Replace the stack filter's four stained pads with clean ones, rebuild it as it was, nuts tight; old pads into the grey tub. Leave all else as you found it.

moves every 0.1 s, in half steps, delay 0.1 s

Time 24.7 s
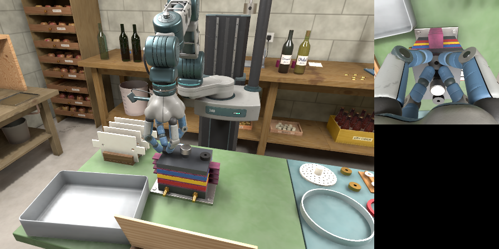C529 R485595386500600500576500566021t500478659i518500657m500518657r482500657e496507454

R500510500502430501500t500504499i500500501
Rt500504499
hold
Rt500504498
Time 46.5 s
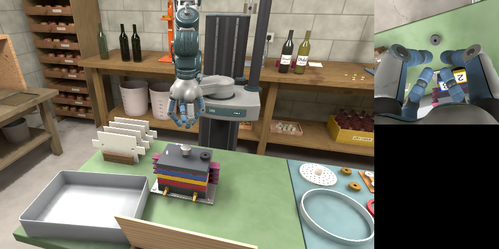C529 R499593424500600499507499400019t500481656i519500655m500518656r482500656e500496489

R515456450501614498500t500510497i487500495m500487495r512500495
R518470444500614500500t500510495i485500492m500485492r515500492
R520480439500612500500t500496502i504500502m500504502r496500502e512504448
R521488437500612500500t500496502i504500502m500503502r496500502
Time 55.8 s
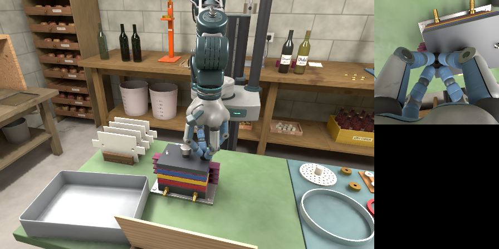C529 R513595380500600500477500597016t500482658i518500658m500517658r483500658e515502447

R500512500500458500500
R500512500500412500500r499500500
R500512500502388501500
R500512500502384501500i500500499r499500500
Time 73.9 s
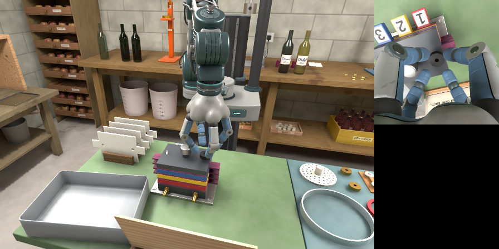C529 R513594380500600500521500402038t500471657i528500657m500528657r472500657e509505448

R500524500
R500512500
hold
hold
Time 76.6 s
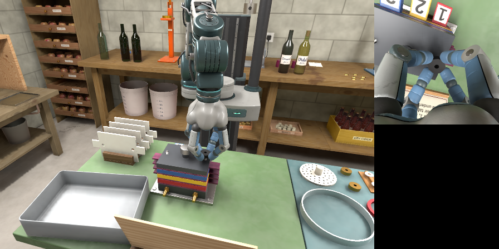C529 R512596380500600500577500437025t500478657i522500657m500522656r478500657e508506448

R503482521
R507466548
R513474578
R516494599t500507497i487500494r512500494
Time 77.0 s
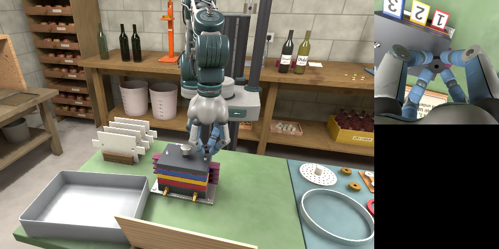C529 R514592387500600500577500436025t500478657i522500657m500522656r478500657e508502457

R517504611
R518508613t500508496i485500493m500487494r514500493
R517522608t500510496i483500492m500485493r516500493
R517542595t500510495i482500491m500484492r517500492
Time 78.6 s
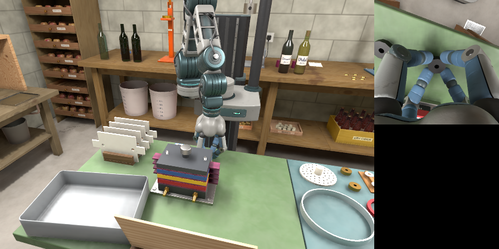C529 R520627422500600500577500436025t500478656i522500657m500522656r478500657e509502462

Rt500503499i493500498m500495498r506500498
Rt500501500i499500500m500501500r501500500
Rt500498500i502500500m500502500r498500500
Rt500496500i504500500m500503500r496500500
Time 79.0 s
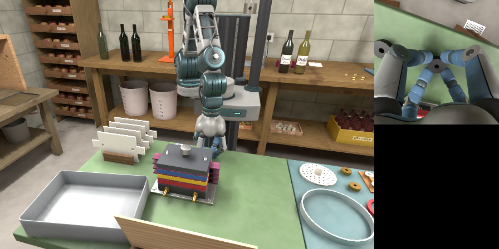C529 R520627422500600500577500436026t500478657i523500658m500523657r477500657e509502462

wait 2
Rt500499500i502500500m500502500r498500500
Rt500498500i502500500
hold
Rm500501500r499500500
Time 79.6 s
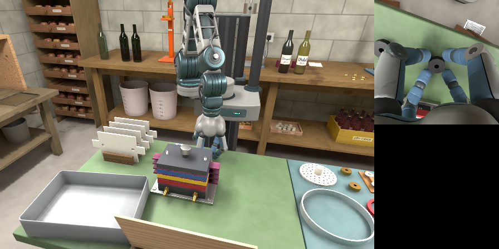C529 R520627422500600500577500436035t500473657i527500658m500527657r473500657e509502462

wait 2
R500468500500496500500t500496501i504500500m500504501r496500501
R500434500500490500500r496500501
R500408500500484500500r497500500
R498396499500482500500t500499500
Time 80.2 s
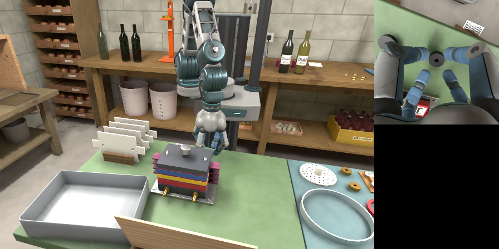C529 R520617422500600500580500440043t500469658i531500658m500530658r469500658e506499472

R493390489500480500500m500501500
R488392477502478501500
R476406454502478501500
R465424432502478501500
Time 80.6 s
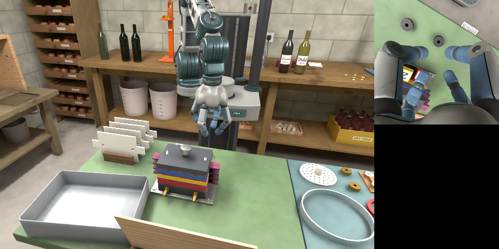C529 R518594418500600499588500453044t500468658i532500658m500532658r469500657e503497481

R455446416502478501500
R449466405502480501500
R447478401500482500500
R448482402500484500500
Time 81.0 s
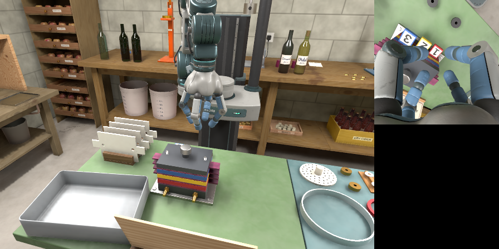C529 R508584400500600500594500467044t500468658i532500658m500532658r469500657e504499467

R455484413499486502500
R465488429499488502500
R479494459
hold
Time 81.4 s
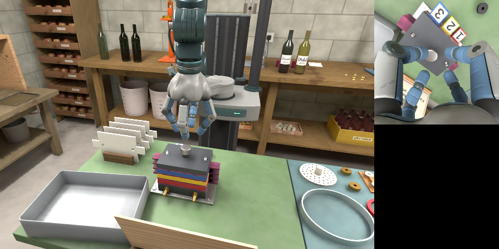C529 R499581384500600501597500476044t500468658i532500658m500532658r469500657e503504454

hold
hold
R500544500
R500584500e490518487
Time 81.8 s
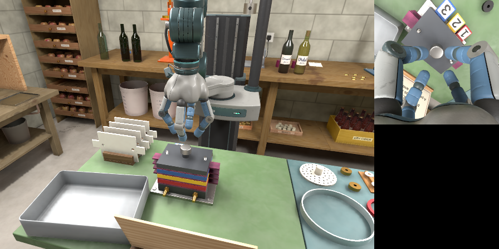C529 R499581383500600500597500476044t500468658i532500658m500532658r469500657e503504454

R500586500
R500560500
R500530500
R500510500
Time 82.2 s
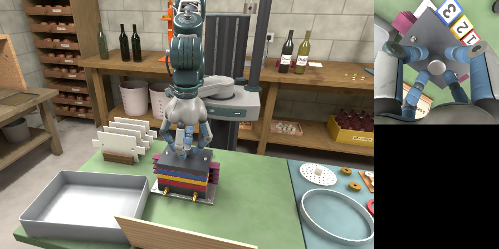C529 R499597383500600500597500476044t500468658i532500658m500532658r469500657e502507451

hold
hold
Rt500505500i494500500m500494500r505500500
R500500500
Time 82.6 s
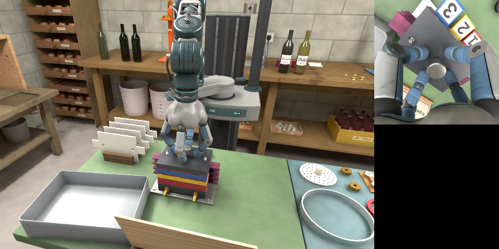C529 R499598383500600500597500476044t500468658i532500658m500532658r469500657e502507451

Rt500505500i494500500m500494500r505500500
Rt500506500i494500500m500494500r505500500
Rt500505500i494500500m500494500r505500500
Rt500506500i494500500m500494500r505500500
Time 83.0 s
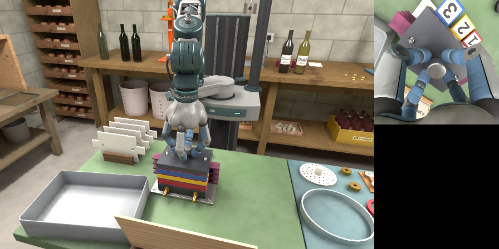C529 R499598383500600500597500476029t500476658i524500658m500524658r475500658e502507451

Rt500504498i494500497m500494497r505500498
Rt500511494i483500491m500483491r516500492
Rt500518490i473500484m500472484r526500485
Rt500520489i470500482m500470482r529500483
Ri471500483
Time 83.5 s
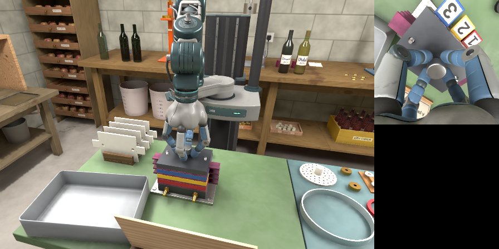C529 R499598383500600500597500476025t500478657i522500657m500522657r477500657e502507451

hold
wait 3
R500494500
hold
R500494500
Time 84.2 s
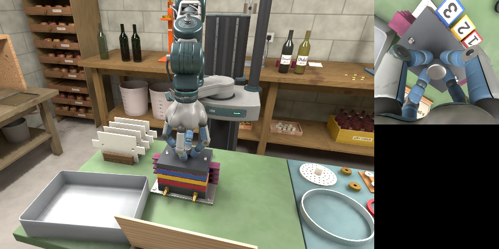C529 R499598383500600500597500476024t500478657i521500657m500522657r478500657e502507451

hold
hold
R500476500
R502454501
R509442502
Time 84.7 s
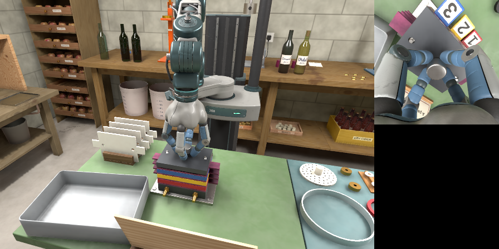C529 R499595383500600500597500476024t500478657i521500657m500522657r478500657e502506452

R523440506
R559460513
R593482523
R612496525
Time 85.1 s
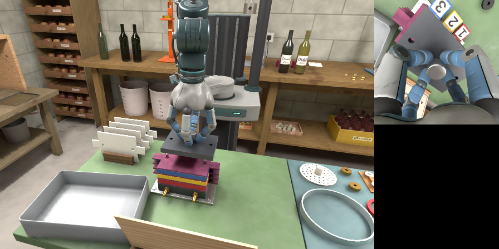C529 R507585385500600500597500476024t500478656i521500657m500522657r478500657e506503456

R613498524
R610500524t500518491
R610500527
R610498527
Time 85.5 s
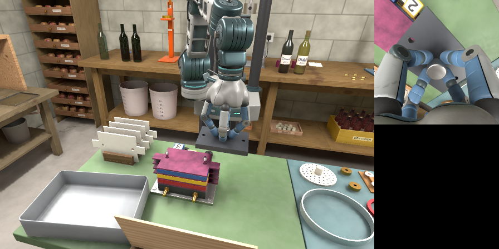C529 R532586390499600500597501476024t500478657i521500657m500522657r478500657e515501458

R606504526
R586534519
R559570513
R529594506
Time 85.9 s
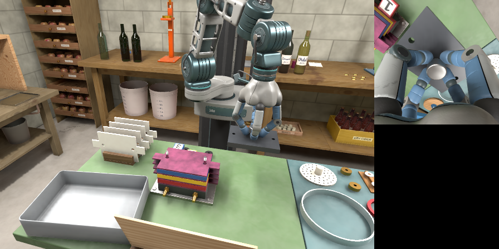C529 R552591395499600500597501476024t500478657i521500657m500522657r478500657e523502455

R507606501
R497608500e514534462
R496600502
R496568502
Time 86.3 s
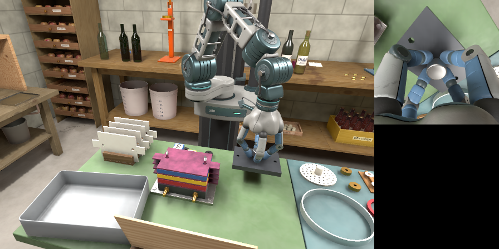C529 R555614395499600500597501476024t500478657i521500657m500522657r478500657e528509446

R498536499
R498512499
hold
hold
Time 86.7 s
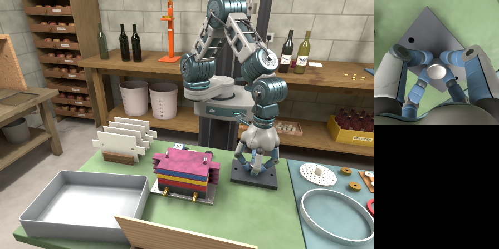C529 R554622395500600500597500476024t500478657i521500657m500522657r478500657e529510444

hold
hold
R499498502
R499500502
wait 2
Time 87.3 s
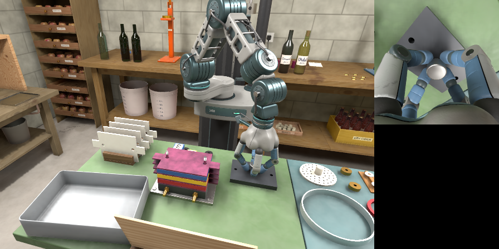C529 R554622395500600500597500476024t500478657i521500657m500522657r478500657e529511444

hold
R500498500t500509496i485500493m500484492r515500493
Rt500499500i501500500m500501500r499500500
Rt500498500i502500500m500502500r498500500
Rt500496500i504500500m500504500r496500500
Rt500492500i509500500m500509500r492500500
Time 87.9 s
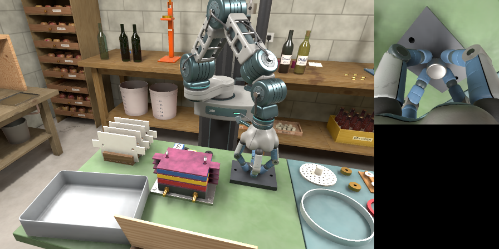C529 R554623395500600500597500476030t500476657i524500658m500525658r475500657e529511444

Rt500491500i509500500m500509500r492500500
Rt500495500i506500500m500506500r495500500
hold
hold
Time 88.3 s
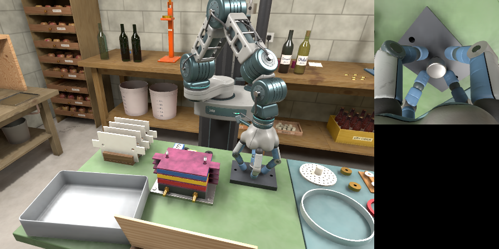C529 R554622395500600500597500476046t500468657i532500658m500533658r468500657e529510444

hold
R500460500
R497416500
R496392499498500499500
R488392498497502500500
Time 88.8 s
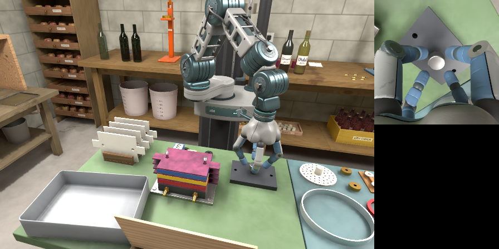C529 R554611395500600500597500476046t500468657i532500658m500533658r468500657e525505450

R465402492496506502500
R438418487492510504500
R412448481485516506500
R397474480482518506500
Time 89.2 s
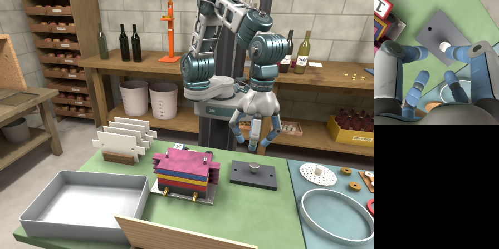C529 R544592393499600494596500471046t500468657i532500658m500533658r468500657e518500460

R390490479481520507500
R387494476481520507500
R390496476482520509500
R393496476481520510500
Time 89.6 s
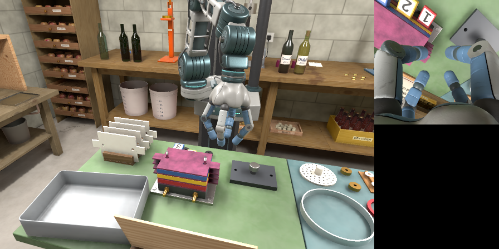C529 R524589389493598482591499459046t500468657i532500658m500533658r468500657e512499465

R397496477483518512500
R409496481484516510500
R444498490
R480498496497504503500
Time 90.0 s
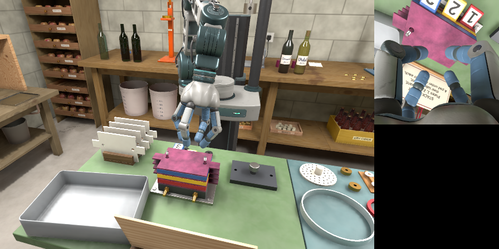C529 R500588383483594471585499447046t500468657i532500658m500533658r468500657e506499468

hold
hold
hold
hold
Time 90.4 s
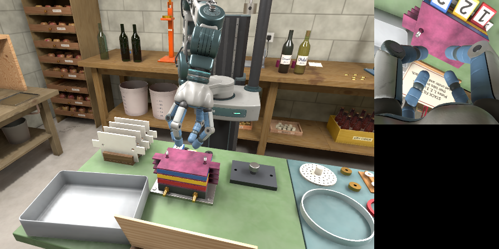C529 R499588383482594471584500446046t500468657i532500658m500533658r468500657e506499468

R503500500
hold
hold
hold
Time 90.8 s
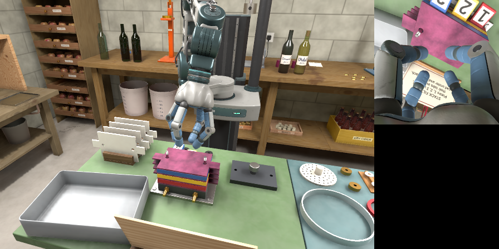C529 R499588383481594471584500446046t500468657i532500658m500533658r468500657e506499468

Rt500478501i493500501m500513501r491500500
Rt500468504i483500494m500518503
Rt500467502i483500493m500518502
Rt500476500i484500492m500518501
Rt500480499i484500491m500519500
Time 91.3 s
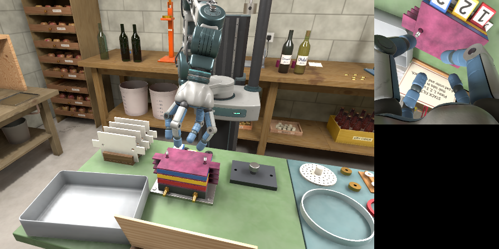C529 R499588383481594471584500446096t500435660i517500653m500550660r460500657e506499468

Rt500485499i485500490m500518499
Rt500487499i486500490m500514500
Rt500488498i486500489m500510500
Rt500488497i487500488m500507500
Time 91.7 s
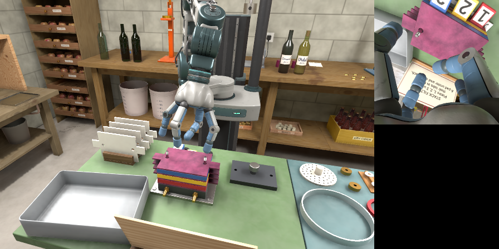C529 R499588383481594471584500446135t500415659i500500642m500569660r459500657e506499468

Rt500492498i488500488m500507500
Ri489500487m500507500
Rt500499500i490500487m500506500
Ri491500487m500506500r509500501
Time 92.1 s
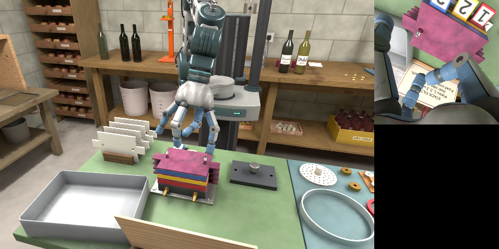C529 R499588383481594471584500446153t500405657i487500630m500577660r459500657e506499468

Ri492500486m500506499r507500502
Ri494500488m500506499r517500495
Ri496500490m500506499r517500494
Ri498500491m500505499r517500493
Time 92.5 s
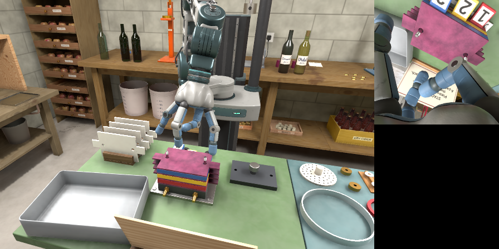C529 R499588383481594471584500446160t500405657i477500612m500585659r471500656e506499468

Ri499500493m500505499r516500492
Ri500500494m500505499r515500492
Ri501500494m500505499r515500491
Ri501500494r514500490
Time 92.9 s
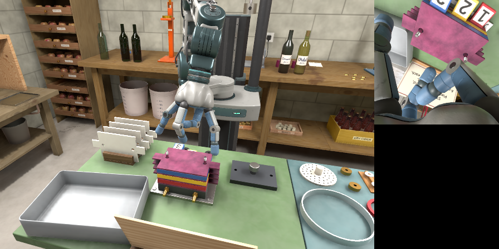C529 R499588383481594471584500446160t500405657i476500604m500591658r490500647e506499468

Rr513500490
Rr512500491
Ri500500499r510500492
Rr510500493
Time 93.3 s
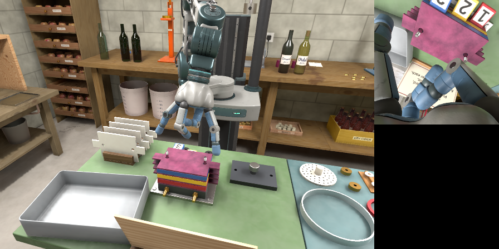C529 R499588383481594471584500446160t500405657i476500599m500593658r505500636e506499468

R500504500r509500493
R500524500r508500494
R500546500
R500568500
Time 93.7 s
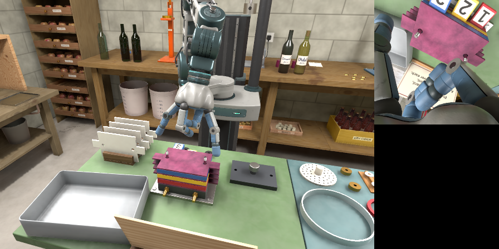C529 R499592383481594471584500446160t500405657i477500597m500593658r514500630e507500465

R502576501e499520470
R500558500
R499532502
R500514500
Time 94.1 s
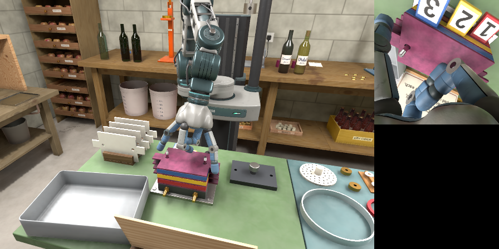C529 R499604383481594472584500446160t500405657i477500597m500593658r514500630e507503461

hold
R500500500
hold
Rt500506501m500502498
Rt500506500
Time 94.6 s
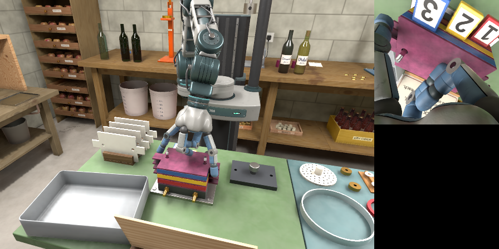C529 R499606383481594471584500446160t500405657i477500597m500593658r514500630e507503460

Rt500507500m500501498
Rt500507500m500497500
Rm500495501
Rm500494501
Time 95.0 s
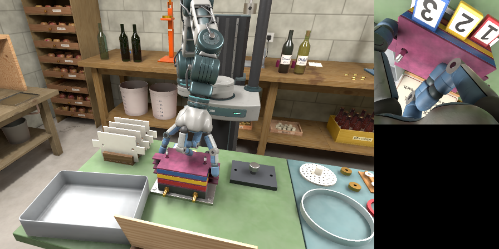C529 R499606383481594471584500446159t500415657i477500597m500593656r514500630e507503460

Rt500502500m500494501
Rt500503500m500494501
Rt500504500m500494500
Rm500494500
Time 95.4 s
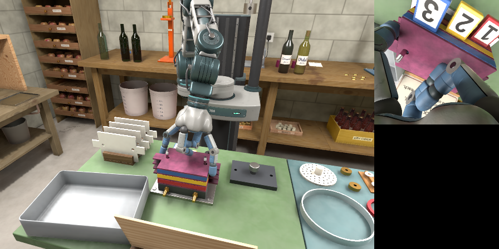C529 R499606383481594471584500446149t500417657i477500597m500586657r514500630e507503460

Rt500503501m500494500
Rt500502502m500491501
Rm500488502
R500498500t500502502m500485503
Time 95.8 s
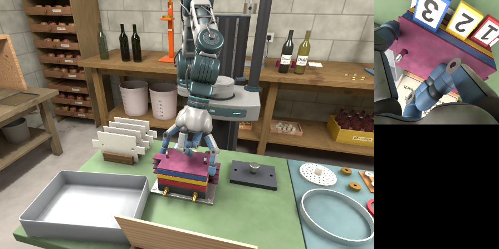C529 R499606383481594471584500446148t500416658i477500597m500583656r514500630e507503460

R500492500m500484503
R500480500498498499500t500505501m500485503
R499454502
R494434501
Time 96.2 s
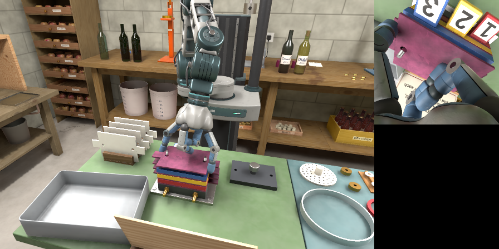C529 R499601383482594471585499447146t500414657i477500597m500579658r514500630e506502463

R475436490500498500500
R450450479500496500500
R420476468500496500500
R403498461500494500500
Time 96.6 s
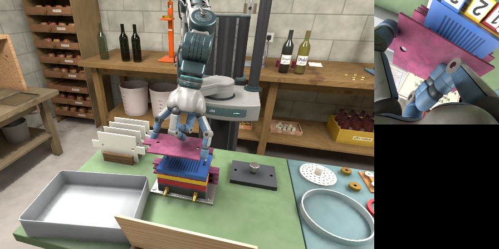C529 R489591379483594470586499449146t500414657i477500597m500579658r514500630e503501464

R395510457500494500500
R394512456499494502500
R395510457499492502500
R396510456499492502500
